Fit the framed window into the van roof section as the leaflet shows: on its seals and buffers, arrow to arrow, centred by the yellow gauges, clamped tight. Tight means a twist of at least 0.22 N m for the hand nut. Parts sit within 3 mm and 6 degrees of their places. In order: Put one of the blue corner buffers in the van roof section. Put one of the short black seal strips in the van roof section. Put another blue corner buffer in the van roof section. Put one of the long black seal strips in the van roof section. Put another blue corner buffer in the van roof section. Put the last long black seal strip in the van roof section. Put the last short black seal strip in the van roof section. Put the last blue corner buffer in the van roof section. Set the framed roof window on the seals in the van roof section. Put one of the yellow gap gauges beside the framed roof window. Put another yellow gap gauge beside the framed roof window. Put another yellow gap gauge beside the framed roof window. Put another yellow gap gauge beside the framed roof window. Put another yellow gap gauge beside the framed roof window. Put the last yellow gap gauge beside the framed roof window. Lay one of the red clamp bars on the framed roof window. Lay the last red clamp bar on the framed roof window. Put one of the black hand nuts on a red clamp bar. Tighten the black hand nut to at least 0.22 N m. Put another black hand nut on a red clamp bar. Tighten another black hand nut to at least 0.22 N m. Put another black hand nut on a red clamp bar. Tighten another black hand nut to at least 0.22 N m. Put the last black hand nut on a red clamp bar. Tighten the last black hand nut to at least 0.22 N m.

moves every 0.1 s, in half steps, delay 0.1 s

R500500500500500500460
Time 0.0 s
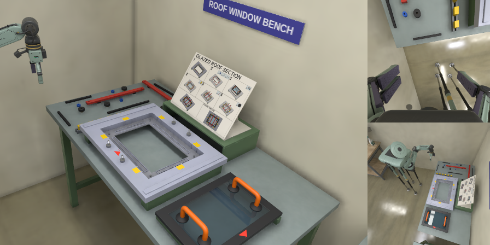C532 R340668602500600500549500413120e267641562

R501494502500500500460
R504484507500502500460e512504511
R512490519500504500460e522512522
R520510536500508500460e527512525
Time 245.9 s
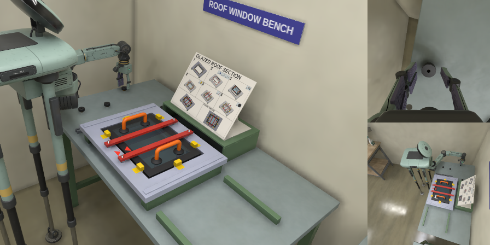C532 R423727713500600500581500441056e350672661

R500516500
R500510500
hold
hold
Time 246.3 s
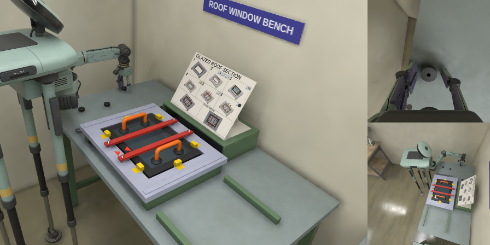C532 R424728713500600500581500441056e350673661

R500500498500500500470
hold
R500500500
hold
hold
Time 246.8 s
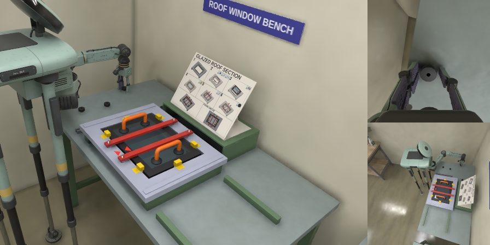C532 R424728713500600500581500441040e350673661

hold
hold
hold
hold
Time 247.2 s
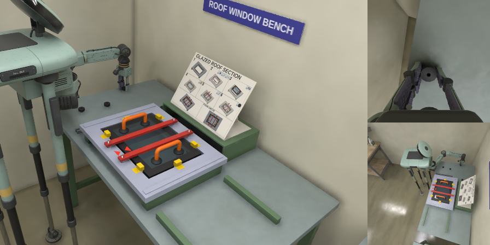C532 R424728713500600500581500441034e350673661

hold
hold
R500500500500500500490
hold
hold
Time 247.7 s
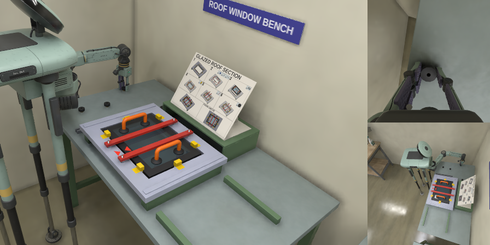C532 R424728713500600500581500441034e350673661

hold
hold
R503486497
R506472491500498500500
R519462472500496500500
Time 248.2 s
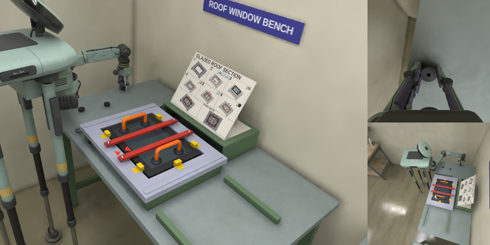C532 R424726712500600500581500441034e350671661

R534458451500494500500
R545458433500490500500e510472500
R552460422500488500500e514472501
R556464419498488500500e522476503
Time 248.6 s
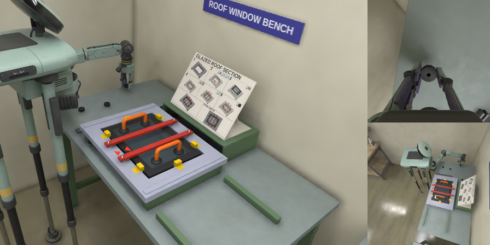C532 R433716698500600501585501448034e352666661

R557466417498486500500e528480505
R557466417498486500500e532476504
R557466417498488500500e536476504
R557466417498488500500e540476503
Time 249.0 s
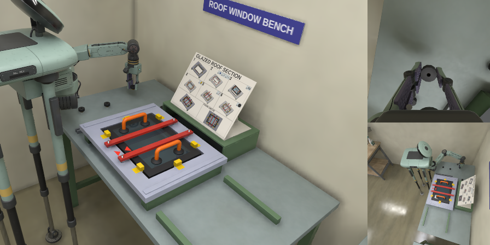C532 R446709680500600501590500456034e358661662

R557466417500488500500e545474502
R555468416500488500500e549474501
R557468415498486500500e556470499
R557470417498486500500e558472497
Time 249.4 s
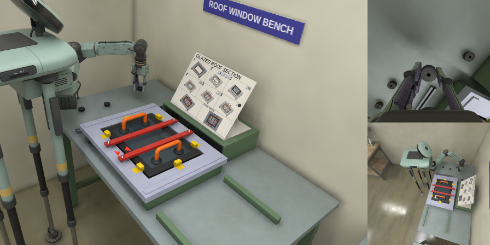C532 R457702664500600501593501464034e369655662

R557468415498488500500e561472494
R557470415498488500500e564470491
R557470415500488498500
R557472417500488498500
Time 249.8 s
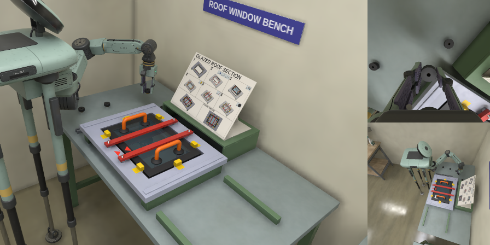C532 R471695643500600501597500475034e384648660

R557476415498488500500
R560482414498486500500e576474475
R560488414500486500500e575472471
R557492415500488498500e575484471
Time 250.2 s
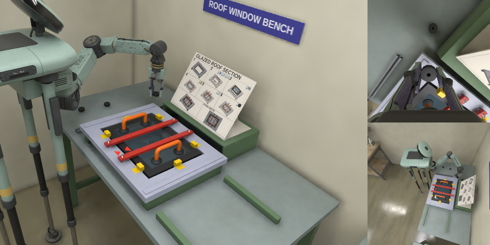C532 R485691624499600501599501485034e401642655

R558494413499486498500e582510474
R558494413498486500500e584514469
R560494414500488500500
R560494414500488498500
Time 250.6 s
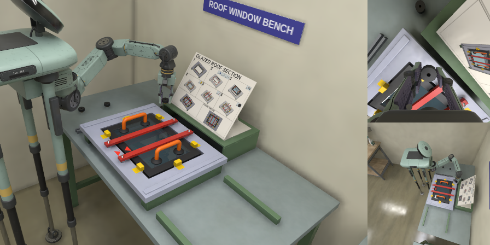C532 R498689605499600500600501495034e420643647

R558494413500486498500
R557496415500486498500e570490441
R560496414500488498500e565490435
R560496414499488498500e564494431
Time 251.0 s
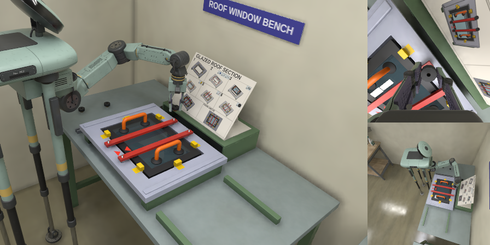C532 R511688586499600501600501505034e436641634

R557500415500486498500
R551504424500488498500
R542512436500490498500
R528526459499494498500
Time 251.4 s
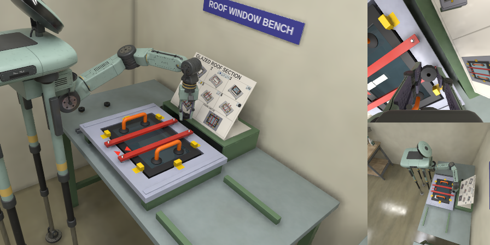C532 R521689571499600501599501513034e449643619

R515536481
R507534496e504510501
R502526499500500500500
hold
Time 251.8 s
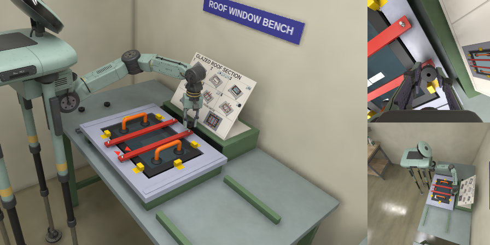C532 R524696566500600500599500515034e451645618

hold
R500500502
hold
hold
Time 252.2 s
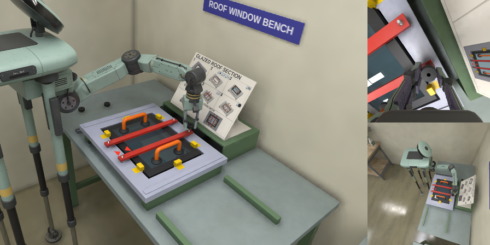C532 R524696567500600500599500515034e451646618

hold
R498502500
R498504501
R500508502
R500510500
R500510500
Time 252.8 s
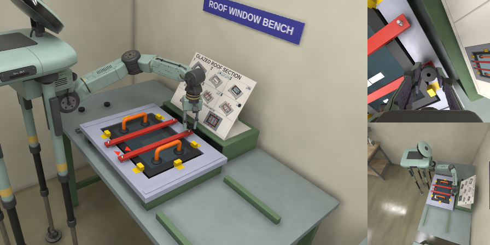C532 R524698567500600500599500515034e451646618

R500510500
R500508500
R500506500
hold
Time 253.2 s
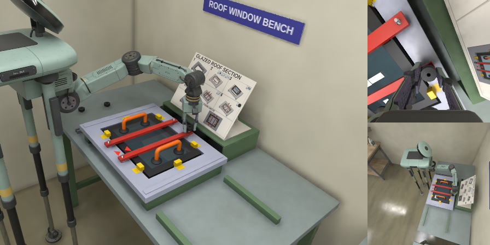C532 R524700567500600500599500515034e451647619

hold
R500500500
hold
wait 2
R500502500500544500504
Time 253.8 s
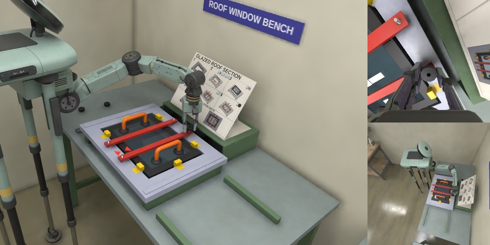C532 R524700567500600500599500511034e451647619

R500502502500590500500e503514505
R500502502500608500500
R500502502500610500500
R500502502500608500500e503516505
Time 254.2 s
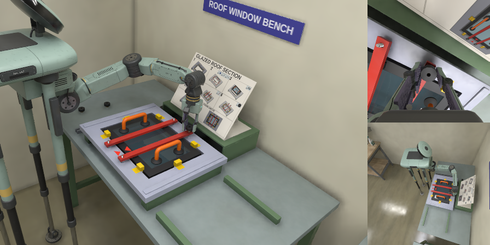C532 R524700567500600500578500437034e452651620

R500502502500610500500
R500502502500610500500e503512503
R500502502500610500500
R500502502500610500500e504512501
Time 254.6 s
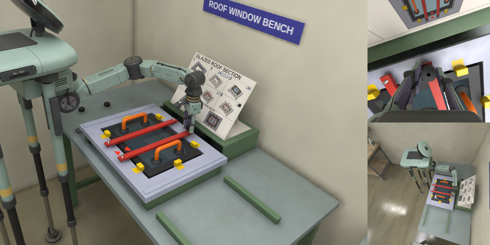C532 R524700567500600500516500401034e453654620

R500502502500608500500
R500502502502608500500
R500502502502608500500e502510500
R500502502500608500500
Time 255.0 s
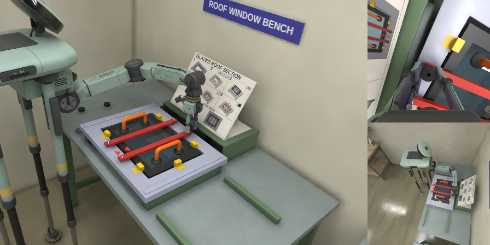C532 R524700566500600500431500428034e453657620

R500502502500608500500e502506500
R500502502502608500500
R500502502502610500500
R499502504500610500500e501510502
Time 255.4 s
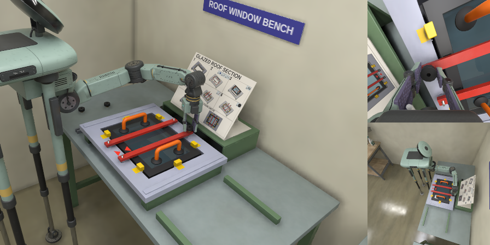C532 R524700566500600500400500502034e454659620

R499502504500610500500
R500502502502608500500e500504500
R500502502500606500500e500498500
R500502502500608500500e493486504
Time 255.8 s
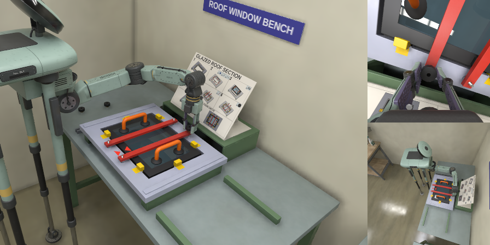C532 R524700566500600500426500567034e454660620

R501502502500608498500
R501502502500608500500e500500500
R501502502500608500500
R500502502500608498500e501508502
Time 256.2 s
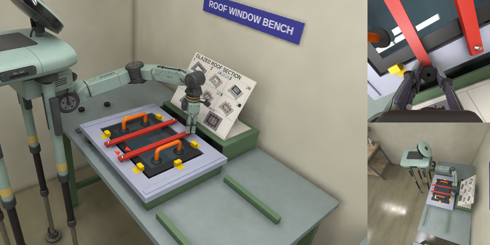C532 R524700567500600500498500600034e454660620

R500502502500602498500
R500502502500564500500
hold
hold
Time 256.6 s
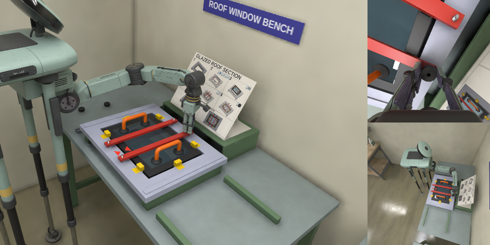C532 R524700567500600500546500589034e454661620

R500502502500500500500
R500502502500492500510
R500502502500454500500e498490501
R500502500500414500500
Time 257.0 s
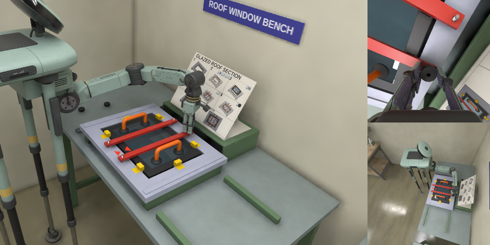C532 R524700567500600500524500597044e454661620

R500500498500394500500e496488501
R500500498500392500500
R500500500500390500500
R500500500500392500500e498490500
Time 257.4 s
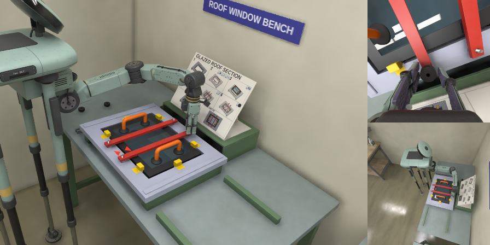C532 R524700567500600500453500588044e454659620

R500500500500392500500
R500498500500390500500e496486499
R500500500498392500500
R500500500500392500500e496486499
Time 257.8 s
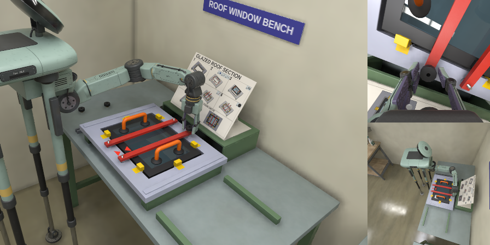C532 R524700567500600500403500526044e453657620

R500500500500392500500
R500498498500392500500e497484497
R500500500500392500500
R500500500500394500500e497484497
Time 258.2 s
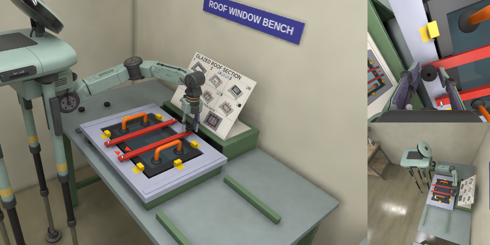C532 R524700567500600500415500447044e452653620

R500500500500392500500
R500500500499390498500e493484502
R500500500498390500500
R500500502500390500500e495482497
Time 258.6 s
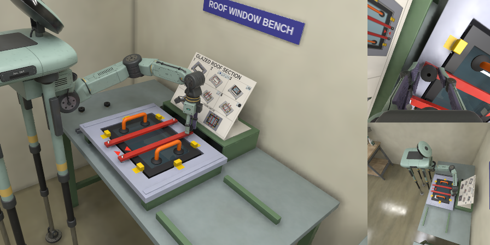C532 R524700567500600500491500400044e451650620

R500500500500390500500
R500500500500392500500e495480495
R500500500498392500500
R500500500500392500500e500500500
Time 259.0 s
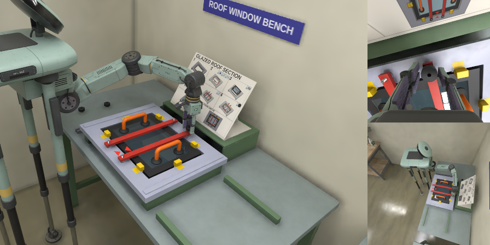C532 R524700567500600500560500420044e450646619

R500500500500392500500
R500500500500390500500
R500498500500394500500e500504502
R500500500500394500500
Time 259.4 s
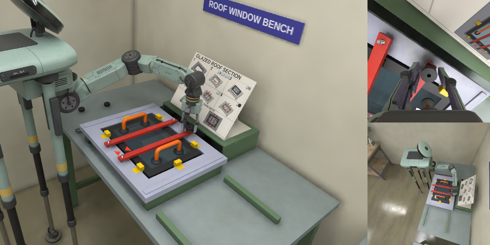C532 R524700567500600500599500489044e451647619

R500502500500392500500
R500500500500408498485
R500498500500486500500e498496500
R500500500500566500500
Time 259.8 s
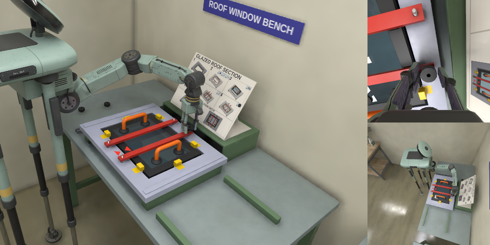C532 R524700567500600500594500533035e450646618

R500502500500602500500e505518505
R500502500500610500500
R500502500500610500500e505518503
R498502500500610500493
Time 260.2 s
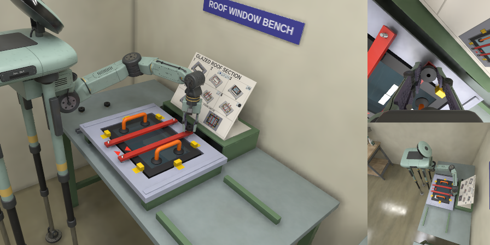C532 R524700567501600500593500464034e451650619

R498502500500612500504e505516503
R498502500502608500500
R498502500502608500500e504514501
R498502501501610502500
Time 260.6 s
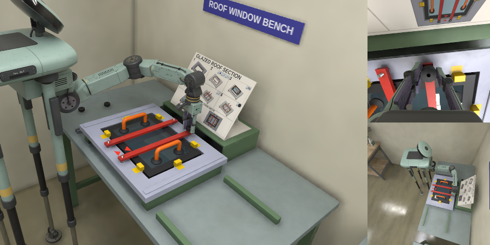C532 R524700566501600500525500403034e452653620

R498502501501608502500e504512499
R498502501502610500500
R497502503502610500500e504512501
R497502503502608500500
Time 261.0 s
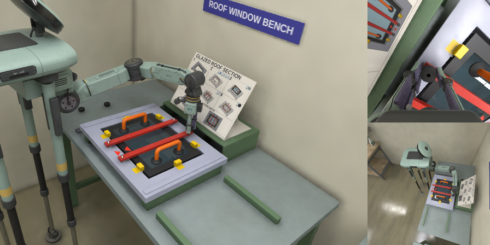C532 R524700566501600499455500411034e453656620

R497502503502610500500e501512502
R499502504502610500500
R499502504502610500500e500508502
R499502504502610499500
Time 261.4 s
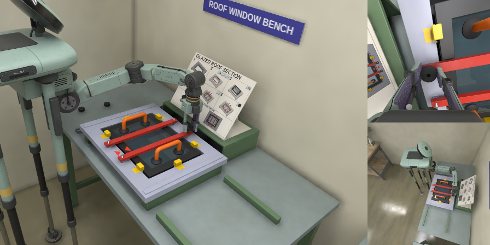C532 R524700566500600499401500485034e454659620

R499502504502610499500e502506500
R501502504502608499500
R501502504502608499500e502508500
R501502504500606498500
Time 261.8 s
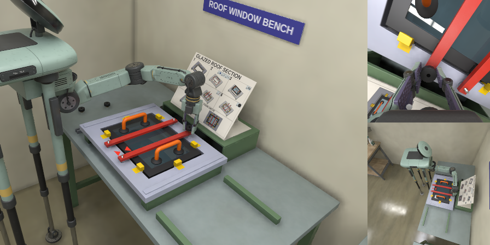C532 R524700566500600500421500562034e454661620

R501502504500608498500e497492503
R503502505500612500500e493480502
R503502503500608500500
R503502503500608498500e500504502
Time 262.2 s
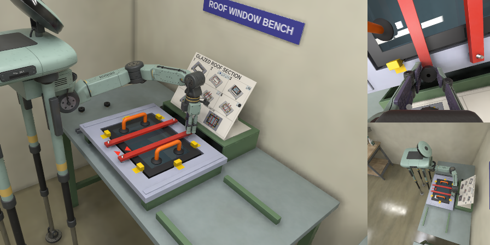C532 R524700567500600500483500599034e454660620

R501502502500608498500
R502502500500602498500e502506500
R502502500500562500500
R502502500500522500500
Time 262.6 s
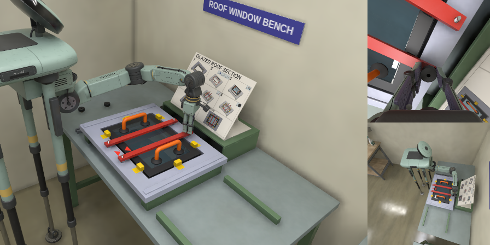C532 R524700567500600500548500587034e454661620

hold
hold
R502502500500454500510
R502502500500408500500e495492503
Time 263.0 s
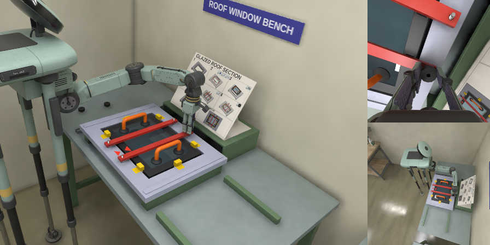C532 R524700567500600500539500592035e454661620

R502502500500390498500
R500498500500390498500e498486500
R498500500500388500500
R500500500500388500500e498490500
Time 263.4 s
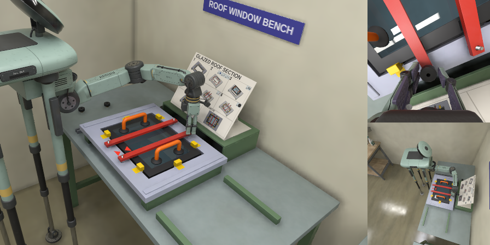C532 R524701567500600500457500590044e454658620

R500500500498392500500
R500498500498390500500e498488500
R500500500500390500500
R500500500500390500500e497484497
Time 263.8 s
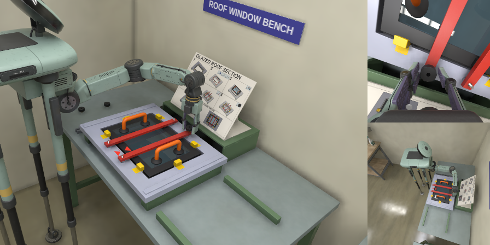C532 R524701567500600500402500519044e453656620

R500500500500390500500
R500500500500392500500e496486499
R500500500498392500500
R500500500498392500500e496484499
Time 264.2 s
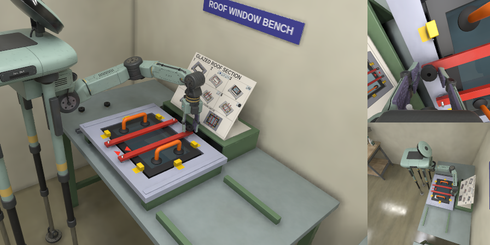C532 R524701567500600500414500449044e452653620

R500500500500392500500
R500498500500392500500e497482495
R500500500500390500500
R500500500498390500500e494482499
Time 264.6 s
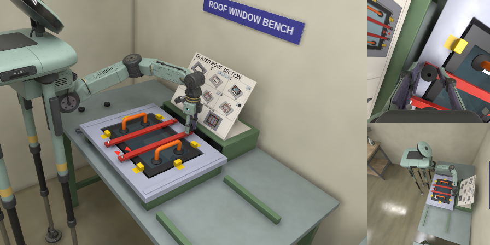C532 R524700567500600501480501402044e451650619

R500500500498390500500
R500498500500390500500e495480495
R500500500500392500500e499494498
R500500500500390500500
